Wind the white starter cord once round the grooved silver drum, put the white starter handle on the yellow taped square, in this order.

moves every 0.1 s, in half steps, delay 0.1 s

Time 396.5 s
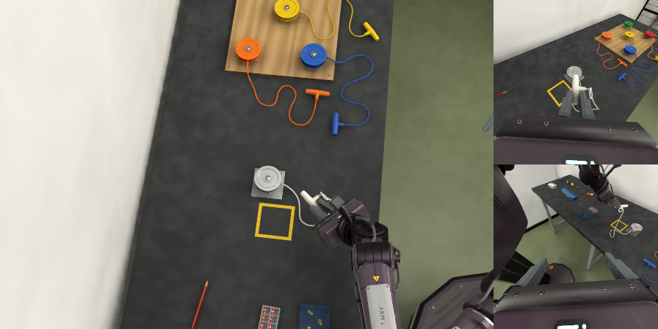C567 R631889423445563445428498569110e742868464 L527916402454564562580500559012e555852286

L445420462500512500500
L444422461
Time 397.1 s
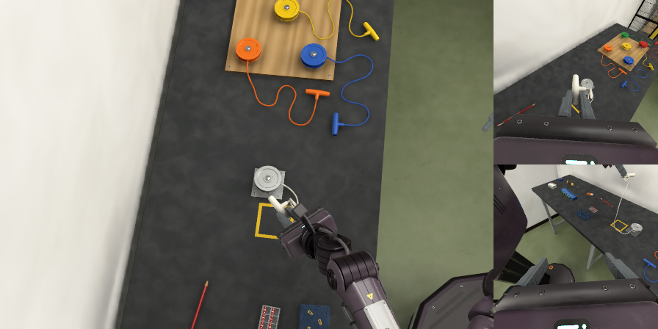C567 R631889423445563445428498569110e742868464 L507890389457564563583500556012e567842276

L438424457500478500500
L435426458500478500500
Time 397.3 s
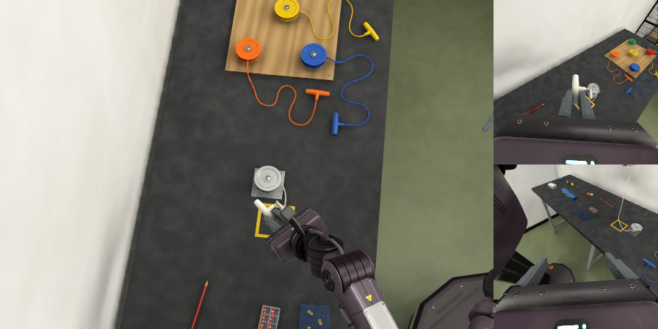C567 R631889423445563445428498569110e742868464 L499880383451564559577499564012e567841276

L435430458498478501500
L439440465498482501500e470518521
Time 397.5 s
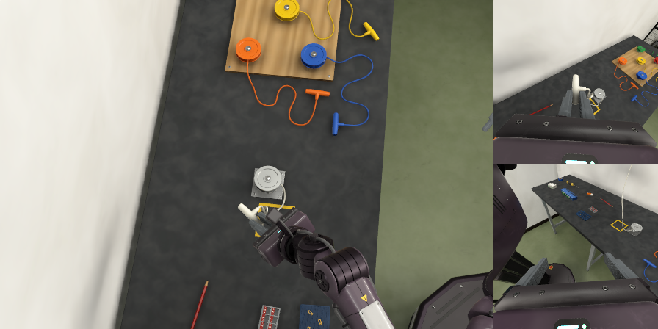C567 R631889423445563445428498569110e742868464 L491872378447565555571500570012e565842277

L446450471501486502500e469522524
L461464480501490502500
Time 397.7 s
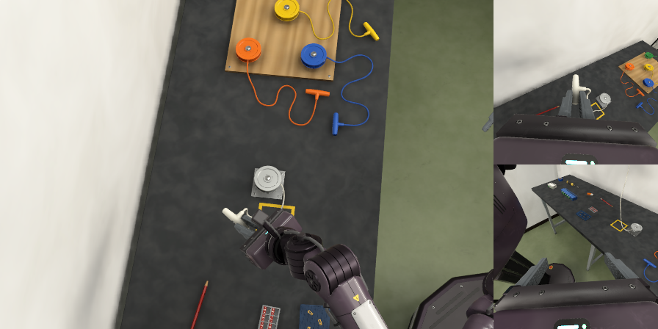C567 R631889423445563445428498569110e742868464 L485867375444564552567500574012e562844279

L475476487
L491488493500496500500
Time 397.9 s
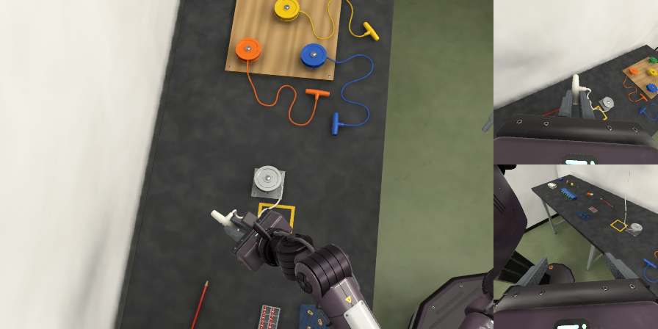C567 R631889423445563445428498569110e742868464 L481864373442564551566500575012e560845281

hold
L504498498
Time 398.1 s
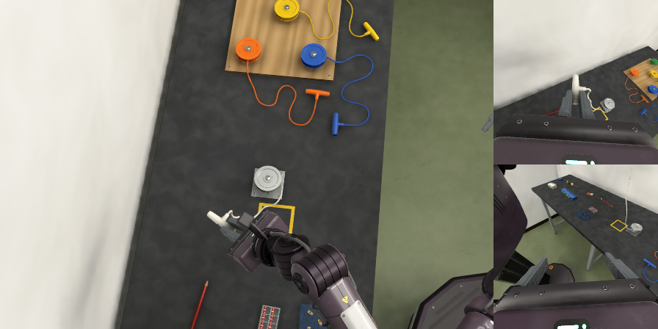C567 R631889423445563445428498569110e742868464 L481864373442564550565499576012e560846281

hold
hold
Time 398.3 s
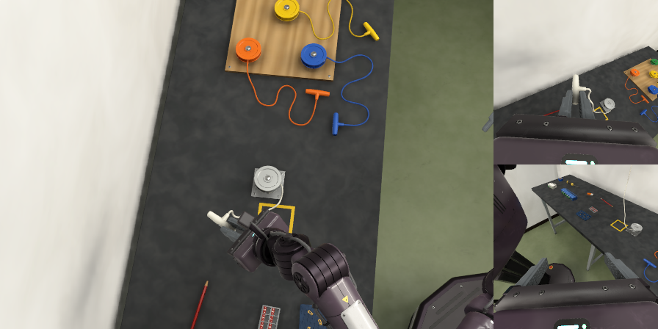C567 R631889423445563445428498569110e742868464 L481864373442564550565500576012e560846281

hold
hold
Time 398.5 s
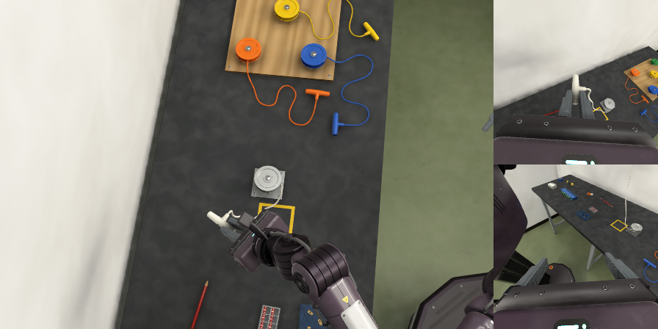C567 R631889423445563445428498569110e742868464 L481864373442564550565499576012e560846281

L504496500
hold
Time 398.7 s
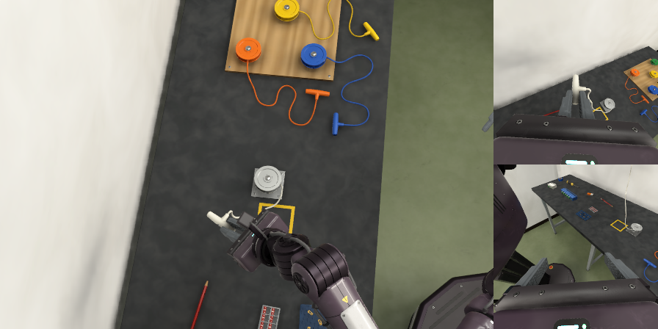C567 R631889423445563445428498569110e742868464 L481864373442564550565500576012e560846282

hold
hold
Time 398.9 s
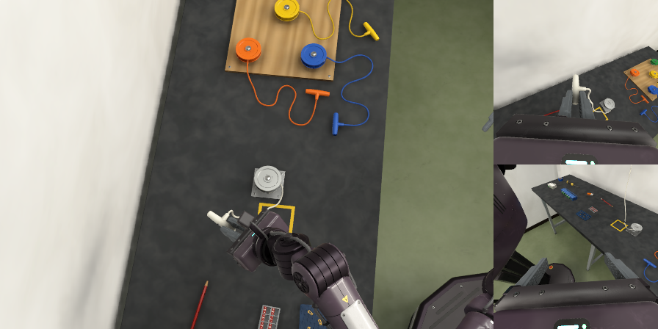C567 R631889423445563445428498569110e742868464 L481864373442564550565500576012e560846282

hold
hold
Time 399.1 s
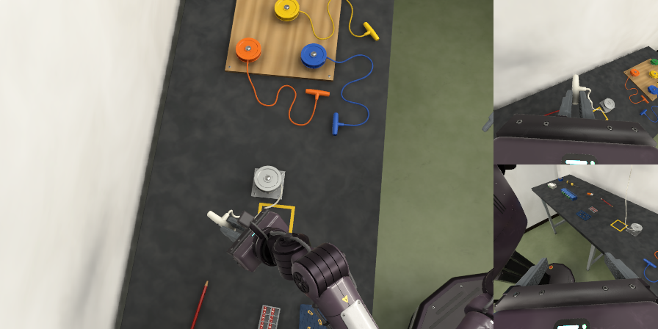C567 R631889423445563445428498569110e742868464 L481864373442564550565500576012e560846282

hold
hold
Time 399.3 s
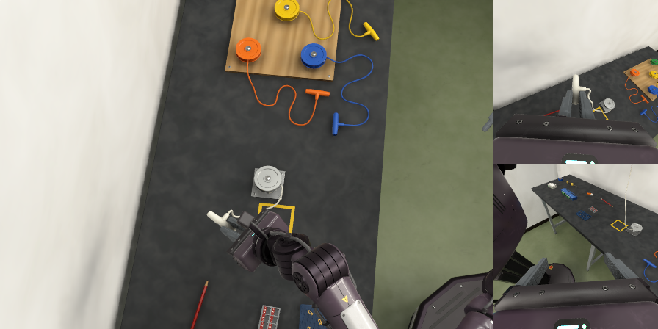C567 R631889423445563445428498569110e742868464 L481864373442564550565499576012e560846282

hold
hold
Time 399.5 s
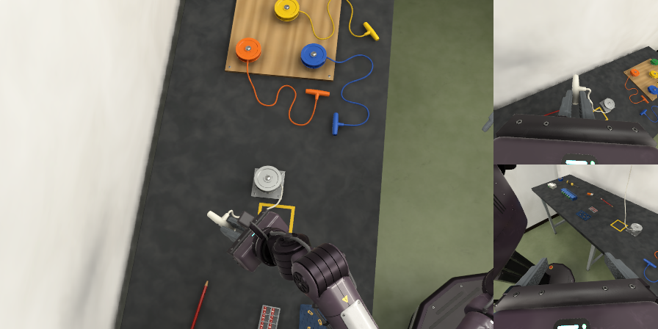C567 R631889423445563445428498569110e742868464 L481864373442564550565500576012e560846282

hold
hold
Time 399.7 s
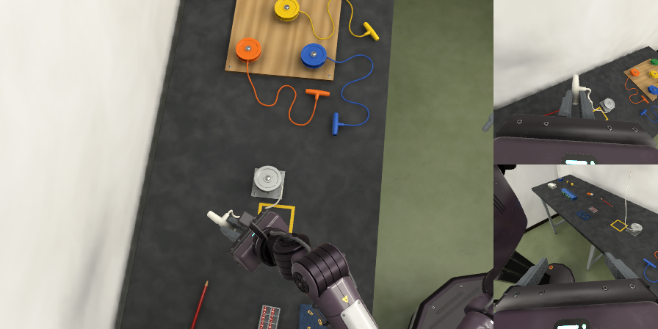C567 R631889423445563445428498569110e742868464 L481864373442564550565500576012e560846282

hold
hold
L491506493499498503500
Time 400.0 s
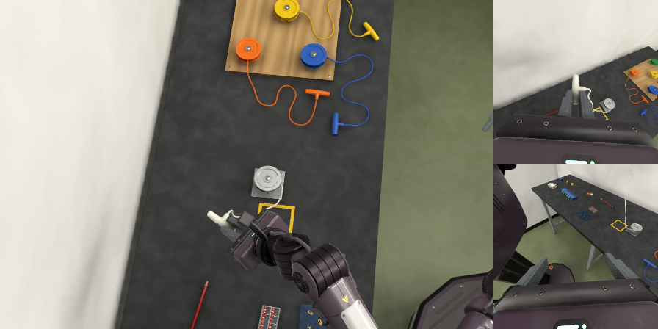C567 R631889423445563445428498569110e742868464 L481864373442564550565500576012e560846282

L475514487501496502500
L454526483503492501500
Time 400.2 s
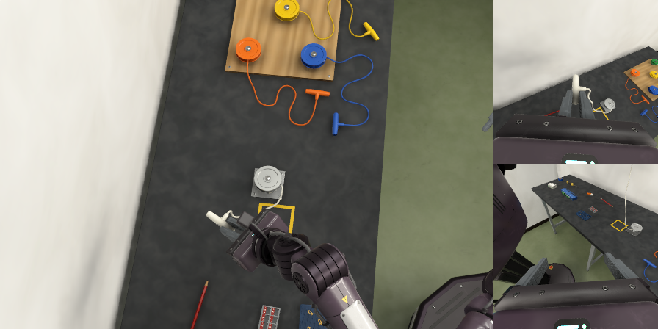C567 R631889423445563445428498569110e742868464 L479865372441564549564500577012e560846281

L433532485502488504500
L416536497502486506500
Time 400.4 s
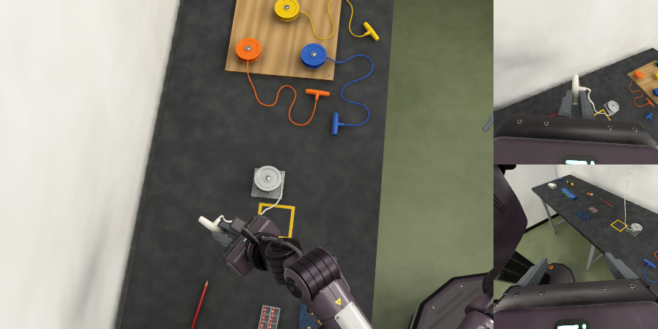C567 R631889423445563445428498569110e742868464 L473868371439564548561500579012e558847283

L406534514505484507500
L407524537505482507500
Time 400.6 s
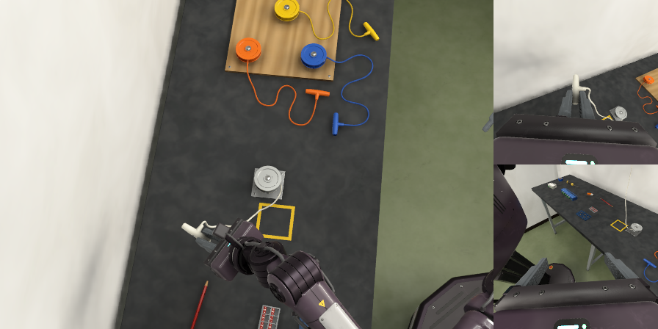C567 R631889423445563445428498569110e742868464 L462872371436562545557500582012e553852288

L416512557503484507500
L435504577502488506500
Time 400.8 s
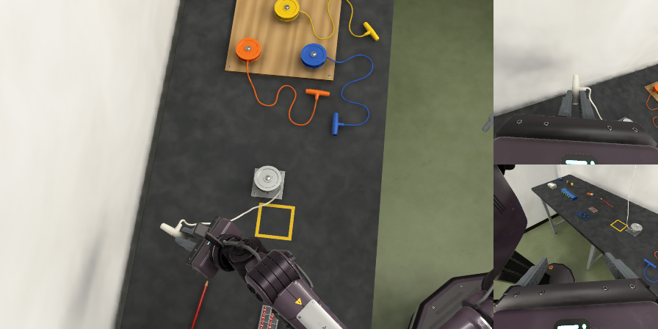C567 R631889423445563445428498569110e742868464 L454874374432560543553499585012e550857294

L453494594502494506500
L468488605500498506500
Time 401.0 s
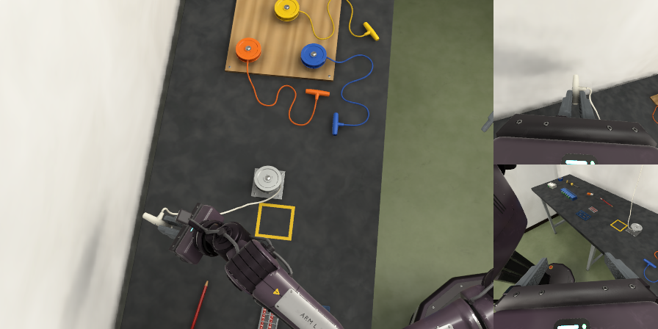C567 R631889423445563445428498569110e742868464 L444876384430559540549499587012e542867312

L476486608502502506500
L480488611503506507500
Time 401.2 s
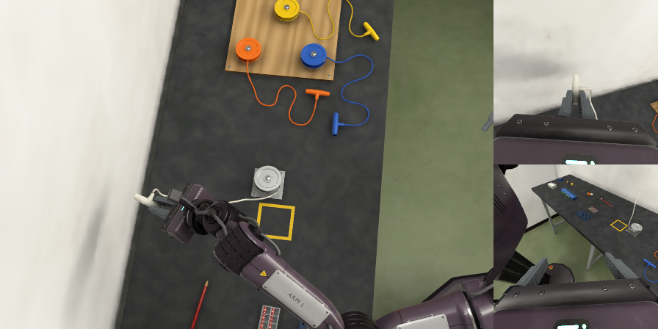C567 R631889423445563445428498569110e742868464 L441875396429558540549500587012e540867323

L483492609503508507500
L490496611504510505500
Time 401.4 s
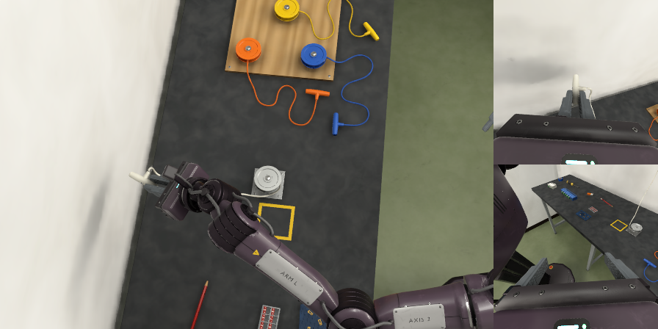C567 R631889423445563445428498569110e742868464 L438875408429556542551500586012e539866333

L500496613504512505500
L509496613506510508500
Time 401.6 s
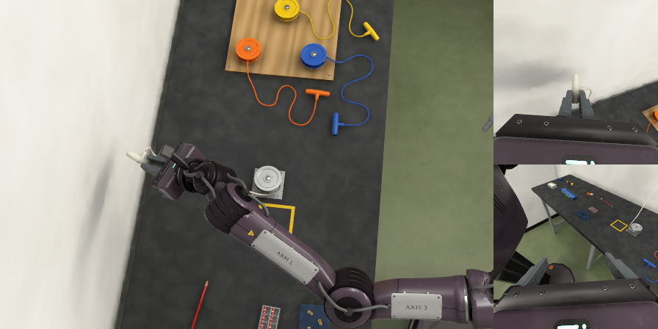C567 R631889423445563445428498569110e742868464 L437875417429555545553500585012e540865338

L515500613507508510500
L522508608507506512500
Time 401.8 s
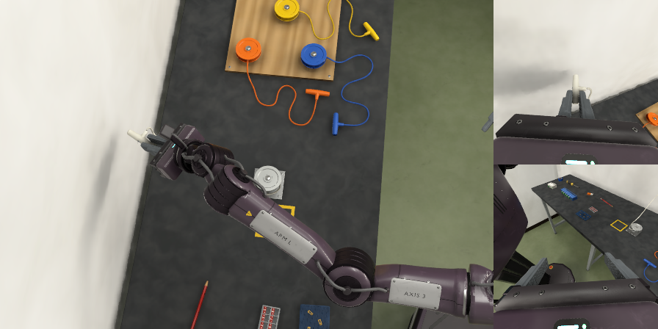C567 R631889423445563445428498569110e742868464 L437876433430552549557500582012e542863351

L529514605511504515500
L538522601511504517500
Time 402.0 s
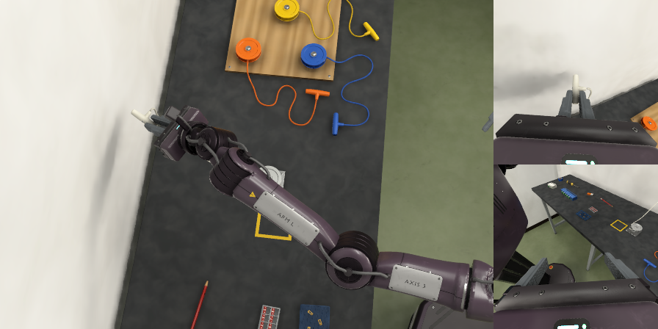C567 R631889423445563445428498569110e742868464 L439878444429547552559500581012e543864357

L547524595511504515500
L558522591510506513500
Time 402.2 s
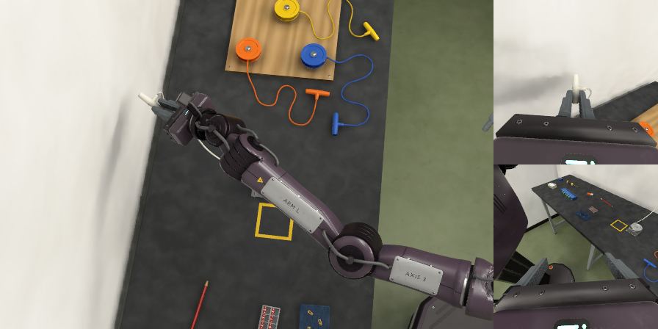C567 R631889423445563445428498569110e742868464 L443881455427541554560501580012e546867362

L565520587508508509500
L574520582504510505500
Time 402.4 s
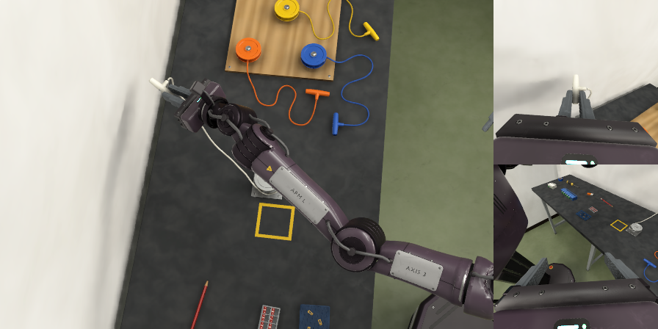C567 R631889423445563445428498569110e742868464 L447883463426537557561500579012e547869363

L581522574501512502500
L584526571499514498500
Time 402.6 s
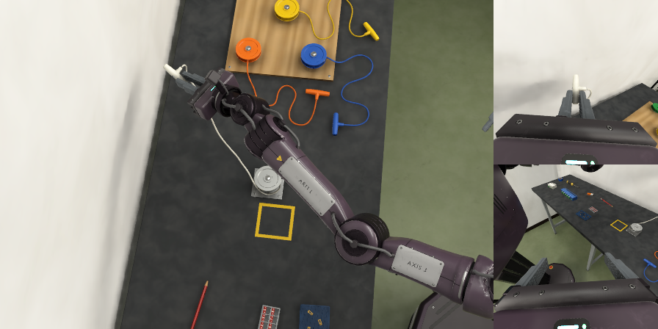C567 R631889423445563445428498569110e742868464 L457886475429535561565500576012e550872368

L585528568499516498500
L584532564500514500500
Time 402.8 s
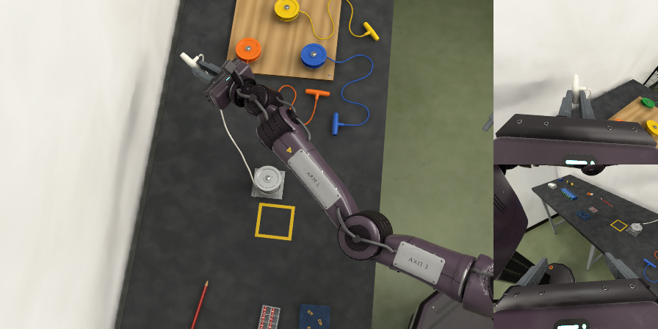C567 R631889423445563445428498569110e742868464 L466889483432535565569500572012e552874371

L581536563501514502500
L582540561503514501500
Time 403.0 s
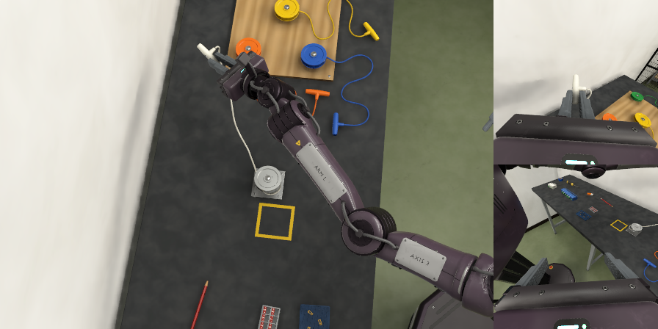C567 R631889423445563445428498569110e742868464 L475893491436535568573500569012e554876374

L582548556503512501500e538530534
L582552550503510503500e538532534
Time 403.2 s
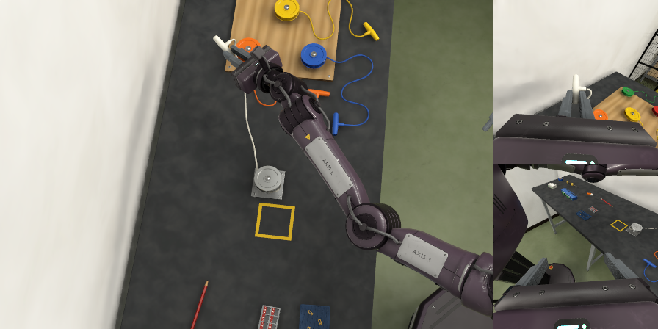C567 R631889423445563445428498569110e742868464 L484898498439534572576500565012e558879377

L582558546503510503500
L584556540502510499500
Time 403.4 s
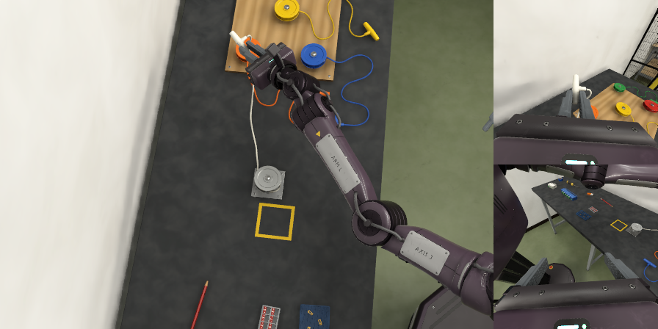C567 R631889423445563445428498569110e742868464 L493905504441533574579500562012e561883379

L588558534497512499500
L589562530494514496500
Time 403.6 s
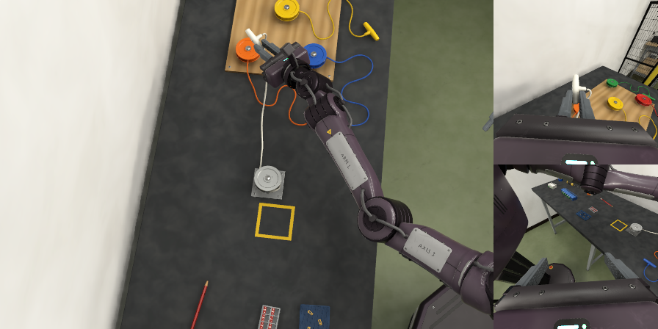C567 R631889423445563445428498569110e742868464 L502911508445533576581500559012e564885381

L587562526491518493500
L590560518486522493500
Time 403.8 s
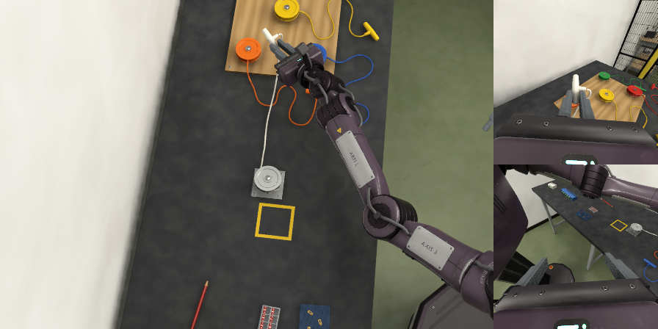C567 R631889423445563445428498569110e742868464 L512918512450536579584500554012e567887383

L594556506483526492500
L596542485481528491500
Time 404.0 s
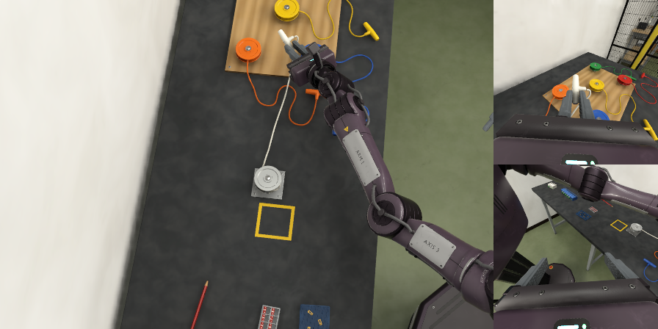C567 R632889423445563445428498569110e742868464 L522925515458542580589501546012e568889382

L594526467481528491500
L594512449483528492500
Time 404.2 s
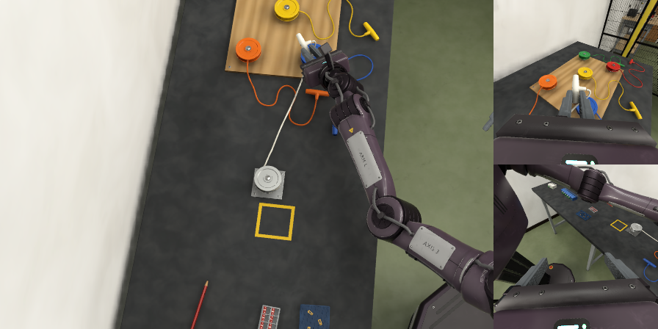C567 R632889423445563445428498569110e742868464 L533930513468549581593501536012e565891378

L593510439487526495500e477532447
L590508429490522498500
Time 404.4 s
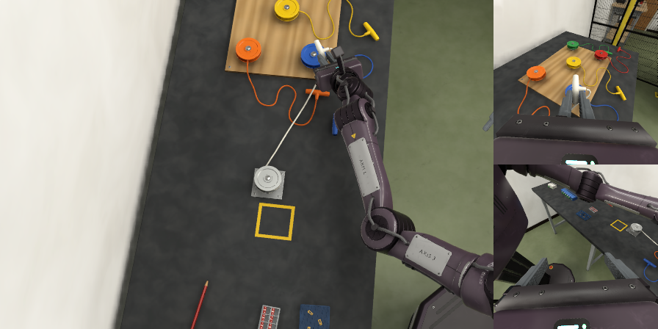C567 R631889423445563445428498569110e742868464 L543931507478555581596500527012e562895371

L585504423493520499500
L575498416493522499500
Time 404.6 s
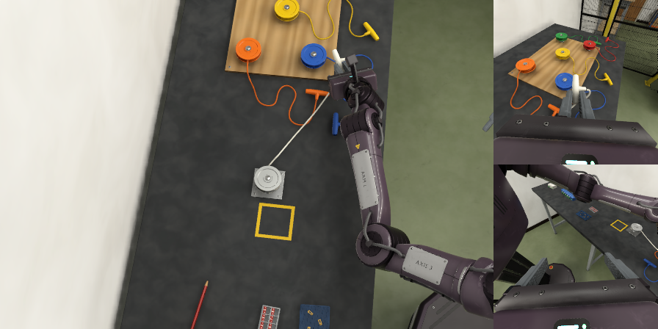C567 R632889423445563445428498569110e742868464 L553932499484557580598501519012e559898364

L566492409493522499500
L553480404495520498500
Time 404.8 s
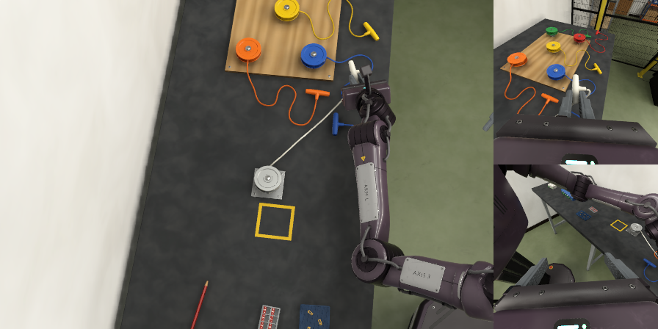C567 R632889423445563445428498569110e742868464 L561932490491559580599501511012e556899356

L538472401495518498500
L522466408495514498500
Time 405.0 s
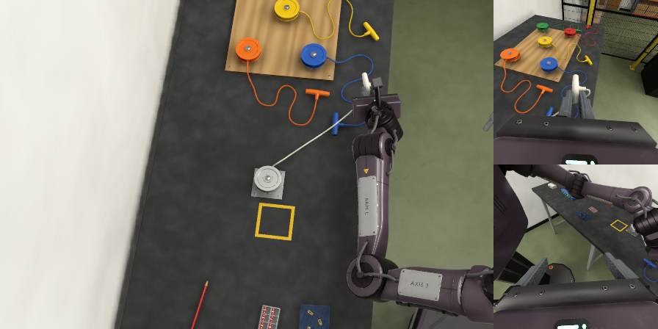C567 R631889423445563445428498569110e742868464 L567930480497561579600500504012e553899348

L512468421496510500500
L505472441
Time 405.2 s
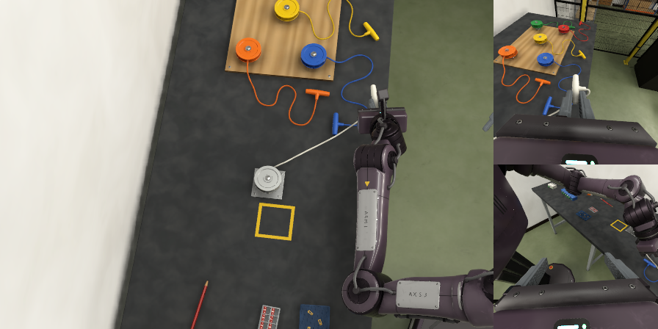C567 R631889423445563445428498569110e742868464 L569926470501562578600500499012e551897341

L501480462498502501500
L499488483
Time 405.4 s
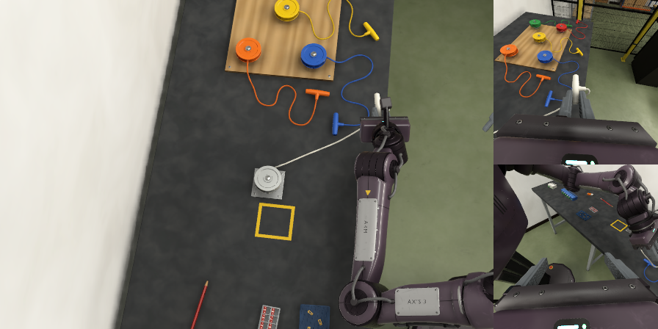C567 R631889423445563445428498569110e742868464 L570924465502563578600500498012e550896338

L500494494
hold
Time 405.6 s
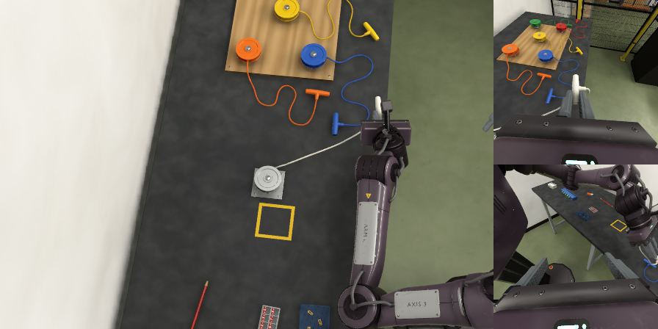C567 R631889423445563445428498569110e742868464 L569923463502563577600500497012e550896338

hold
hold
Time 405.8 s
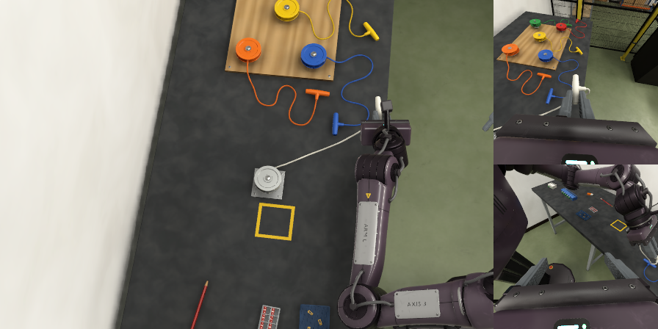C567 R631889423445563445428498569110e742868464 L569923463502563577600500497012e549895337

hold
L499498498
L497498497
hold
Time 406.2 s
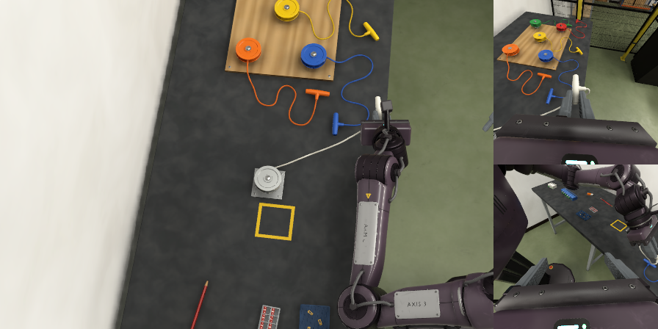C567 R631889423445563445428498569110e742868464 L569923463502563577600500497012e549895337

hold
hold
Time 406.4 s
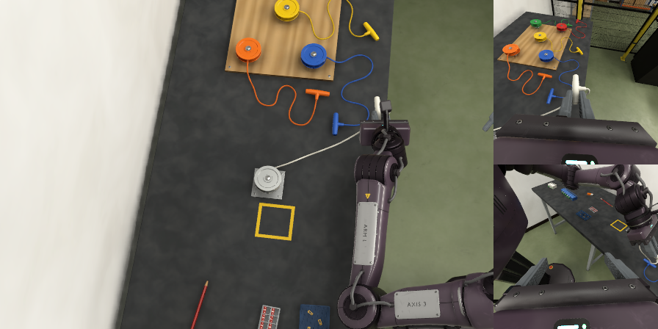C567 R631889423445563445428498569110e742868464 L569923463502563577600500497012e549895337

L501492482
L498486464500502500500e498496475
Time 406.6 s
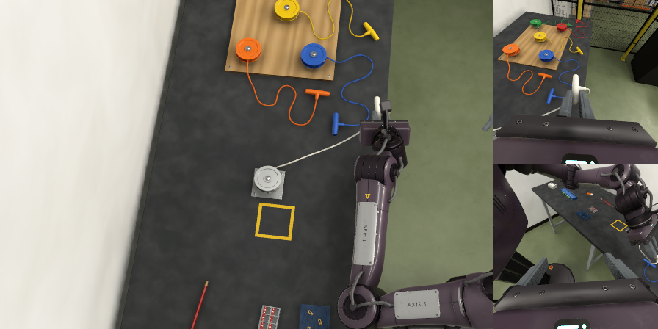C567 R631889423445563445428498569110e742868464 L569922462502563577600500497012e549895336

L495476441
L491470423499502498500
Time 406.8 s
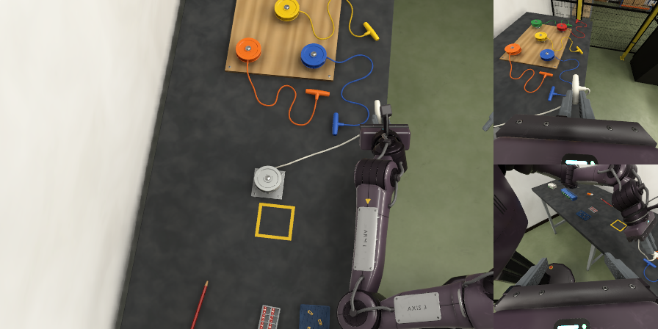C567 R631889423445563445428498569110e742868464 L568920456502563577600500497012e548894331

L485466409
L479466400
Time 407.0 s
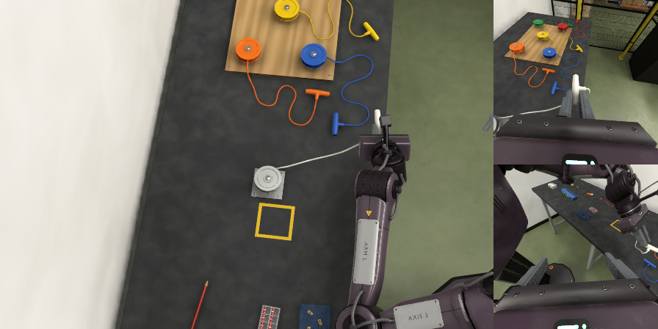C567 R631889423445563445428498569110e742868464 L567916447503563577600500496012e547889321

L473470396
L470476398
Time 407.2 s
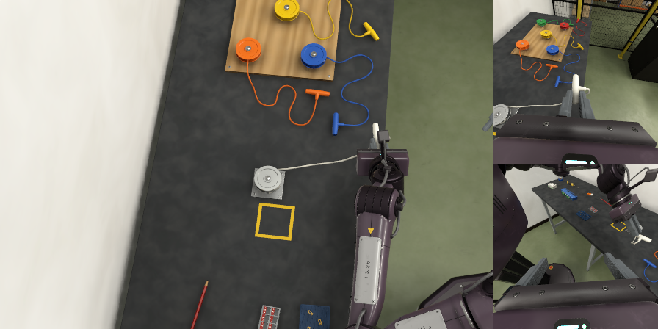C567 R631889423445563445428498569110e742868464 L564914438503563577600500496012e547886315

L469484407498498501500
L471490417
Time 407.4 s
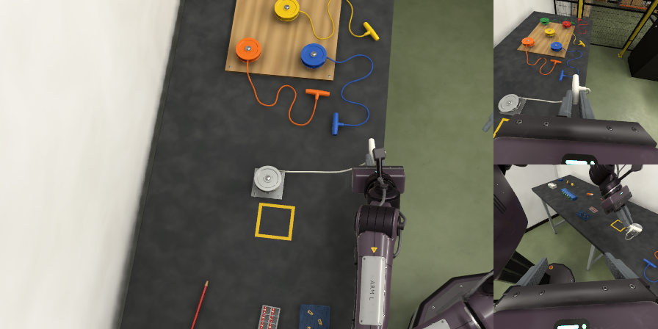C567 R631889423445563445428498569110e742868464 L561911427503564577600500496012e547875302

L468494418500498500500
L458498411500496500500e560342446
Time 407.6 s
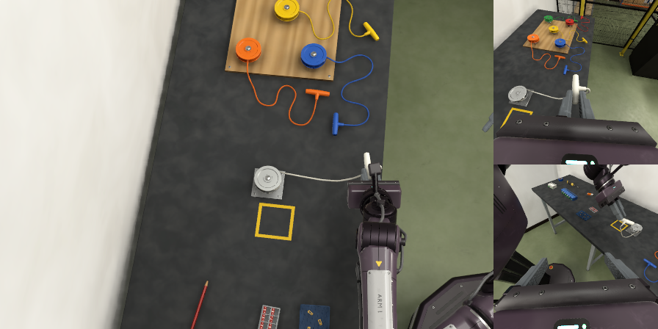C567 R631889423445563445428498569110e742868464 L556911416502564577600500498012e553850289

L447498405500490500500e571370457
L438498405500484500500
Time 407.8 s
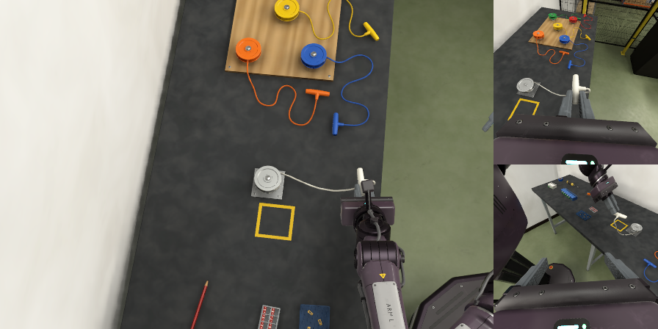C567 R631889423445563445428498569110e742868464 L552911408500564577600500500012e557841286

L433500409500478500500
L429502415500470500500
